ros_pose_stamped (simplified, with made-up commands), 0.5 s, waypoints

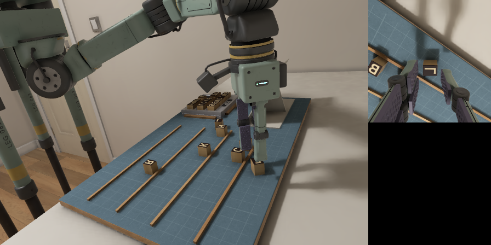R 790 -124 74, 0 0 -100, 41 -91 0, 30. Base. Camera 844 -506 295, -40 83 -39, 92 36 -16
pose: {position: {x: 0.7903, y: -0.1238, z: 0.0740}, orientation: {x: -0.978, y: -0.208, z: 0.000, w: 0.002}}
gripper: {position: 0.0303}
base: {forward: 0.0000, left: 0.0000, turn_left: 0.000}

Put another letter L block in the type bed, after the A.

pose: {position: {x: 0.7907, y: -0.1239, z: 0.0564}, orientation: {x: -0.978, y: -0.208, z: 0.001, w: 0.002}}
